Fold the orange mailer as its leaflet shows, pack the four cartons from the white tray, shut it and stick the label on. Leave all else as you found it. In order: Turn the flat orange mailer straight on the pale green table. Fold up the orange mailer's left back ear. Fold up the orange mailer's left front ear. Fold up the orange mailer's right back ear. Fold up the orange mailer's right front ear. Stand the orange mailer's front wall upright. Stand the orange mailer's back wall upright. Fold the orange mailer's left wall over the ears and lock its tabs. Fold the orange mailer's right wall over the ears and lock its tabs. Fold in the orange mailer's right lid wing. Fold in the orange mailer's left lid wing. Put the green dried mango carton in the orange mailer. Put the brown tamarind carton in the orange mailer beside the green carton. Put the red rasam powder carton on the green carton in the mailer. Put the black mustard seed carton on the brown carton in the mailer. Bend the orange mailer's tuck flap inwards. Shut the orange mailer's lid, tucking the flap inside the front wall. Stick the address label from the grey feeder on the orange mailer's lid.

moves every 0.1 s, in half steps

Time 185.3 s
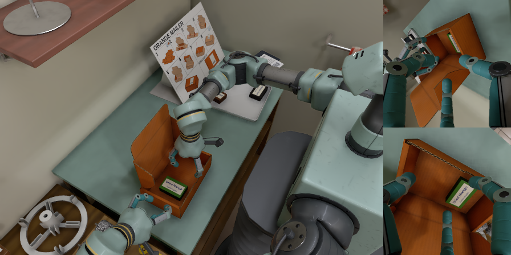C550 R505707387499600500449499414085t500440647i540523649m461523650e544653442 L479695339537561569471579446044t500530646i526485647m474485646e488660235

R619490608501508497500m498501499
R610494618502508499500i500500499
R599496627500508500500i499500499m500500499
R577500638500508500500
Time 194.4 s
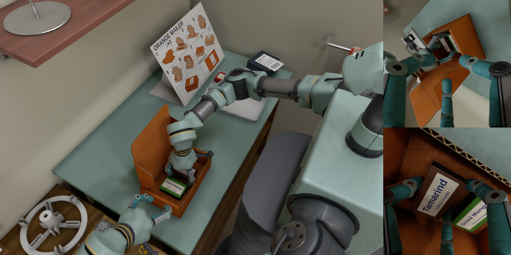C550 R497729388500600500453500412066t500451647i532519651m467518651e546666438 L479695339537561569471579446044t500530646i526485647m474485646e488660235

hold
Rt500491499i506503500m494503500
R503498501t500494500i503502500m497502500
Rt500497501i503501499m498502499
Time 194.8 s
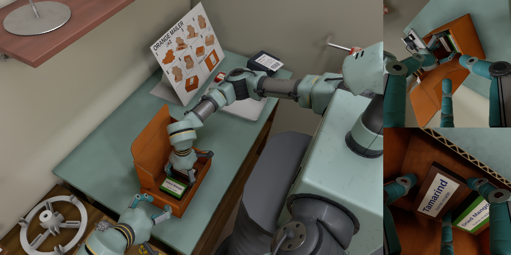C550 R497729388500600500453500412081t500441646i537521651m462521651e546667438 L479695339537561569471579446044t500530646i526485647m474485646e488660235

Ri503501499m498502499
Ri503501499m498502499
Rt500501500i503502499m498502499
Rm498502499
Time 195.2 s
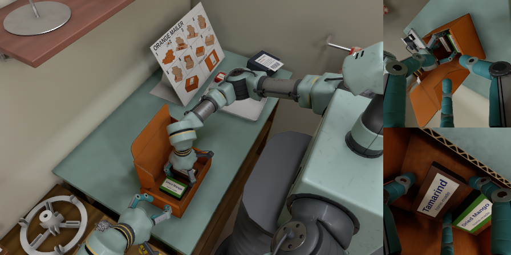C550 R497729388500600500453500412086t500439647i540523650m460523650e546667438 L479695339537561569471579446044t500530646i526485647m474485646e488660235

Ri502502499m498501499
Ri501501499m499500499
Rm500500499
Ri500499499
Ri499499499m501499499
R503490501m502499499
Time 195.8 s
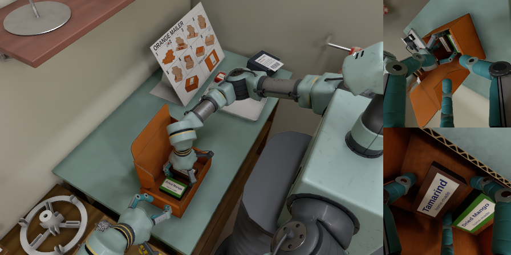C550 R497729388500600500453500412086t500440647i540523648m460523648e546667438 L479695339537561569471579446044t500530646i526485647m474485646e488660235

R503452501i498499499
R505408501i498499499m502499499
R520376506i498499499m502499499
R543370513i498499499
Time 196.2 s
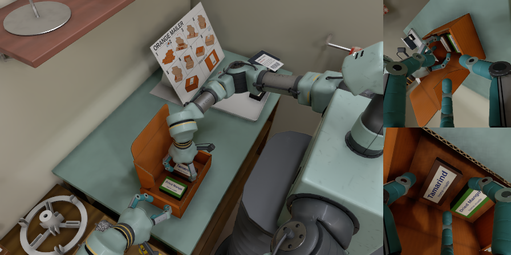C550 R498717388500600500453500412082t500440647i538522647m462522647e545661440 L479695339537561569471579446044t500530646i526485647m474485646e488660235

R579398527500502500500
R609432544
R621464567
R616480591500504500500
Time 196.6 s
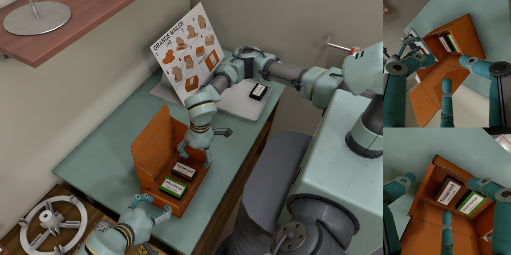C550 R512706395499600500453500412081t500440647i537521647m463522647e552653450 L479695339537561569471579446044t500530646i526485647m474485646e488660235

R604492612
R589498626499504498500
R569500636
R551502645500504500500
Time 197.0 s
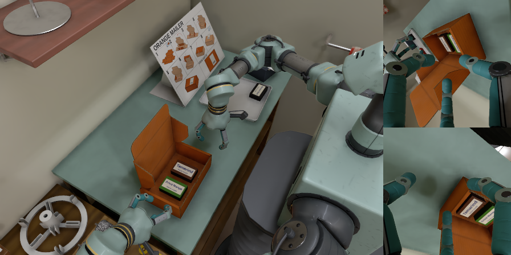C550 R525706414500600500451500413081t500440647i537521647m463522647e571652463 L479695339537561569471579446044t500530646i526485647m474485646e488660235

R538504650500504500500
R531506654
R527508655502504499500
R525508656
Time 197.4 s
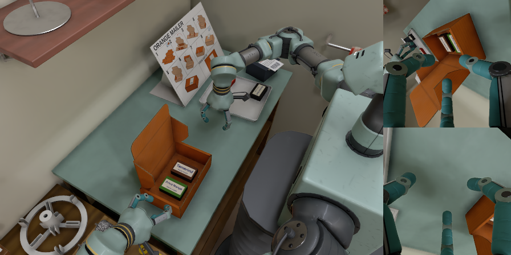C550 R530707437500600500449500414081t500440647i537521647m463522647e589649471 L479695339537561569471579446044t500530646i526485647m474485646e488660235

R525508656502504499500
R525506656500504500500
R527506655
R524506654501504502500e542480507
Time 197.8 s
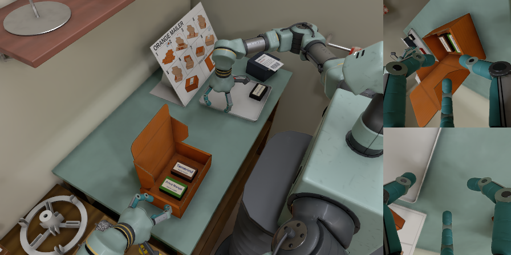C550 R533709460500600499448500415081t500440647i537521647m463522647e601646473 L479695339537561569471579446044t500530646i526485647m474485646e488660235

R524506654
R524506654503504501500
R524506654503504501500
R525506653
